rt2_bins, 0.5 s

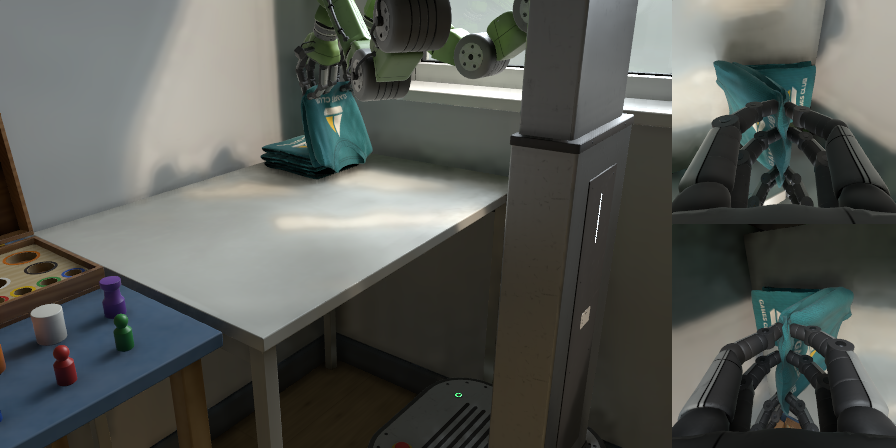R 556 -194 219, 43 13 -89, -90 -2 -43, 1, tips 20 -5 146, 18 12 147, -18 8 148, -18 -9 148. L 555 -64 222, 43 -12 -89, 90 1 43, 1, tips 16 5 146, 18 -12 146, -18 -8 147, -18 9 148. Base. Camera -484 1065 455, 61 -71 -36, -76 -65 -3

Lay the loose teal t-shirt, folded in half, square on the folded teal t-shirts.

0 145 128 116 128 131 127 255 128 128 128 128 128 128 128 128 128 128 128 128 145 128 115 129 129 129 255 128 128 128 128 128 128 128 128 128 128 128 128 128 128 128
